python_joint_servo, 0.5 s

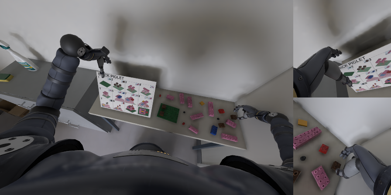R joints 7 55 -6 49 88 -40 -45, 454 -648 816, 0 0 -100, 100 -6 0, 44, tips 15 18 124, 24 76 126, 7 76 125, -10 40 66, -21 39 60. L joints 35 42 -17 117 40 -98 31, 537 286 1108, 0 -1 -100, -100 0 0, 96, tips 15 12 123, 21 -106 124, 4 -106 125, -13 -107 122, -28 -104 102. Torso joints 811. Base. Camera 120 13 1507, 52 4 -85, 9 -100 1
right.servo_j([0.124, 0.956, -0.097, 0.850, 1.534, -0.692, -0.787])
right.gripper.move(0.044)
right.move_thumb(0.015, 0.018, 0.124)
right.move_index(0.024, 0.076, 0.126)
right.move_middle(0.007, 0.076, 0.125)
right.move_ring(-0.010, 0.040, 0.066)
right.move_little(-0.021, 0.039, 0.060)
left.servo_j([0.618, 0.738, -0.305, 2.044, 0.693, -1.705, 0.534])
left.gripper.move(0.096)
left.move_thumb(0.015, 0.012, 0.123)
left.move_index(0.021, -0.106, 0.124)
left.move_middle(0.004, -0.106, 0.125)
left.move_ring(-0.013, -0.107, 0.122)
left.move_little(-0.028, -0.104, 0.102)
torso.move(0.811)
base.move(0.000, 0.000, 0.000)

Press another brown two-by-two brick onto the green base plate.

right.servo_j([0.185, 0.894, -0.088, 0.712, 1.554, -0.680, -0.918])
right.gripper.move(0.036)
right.move_thumb(0.015, 0.022, 0.124)
right.move_index(0.024, 0.071, 0.126)
right.move_middle(0.007, 0.072, 0.125)
right.move_little(-0.021, 0.040, 0.059)
left.servo_j([0.617, 0.738, -0.305, 2.044, 0.693, -1.704, 0.534])
base.move(0.000, 0.000, -0.001)
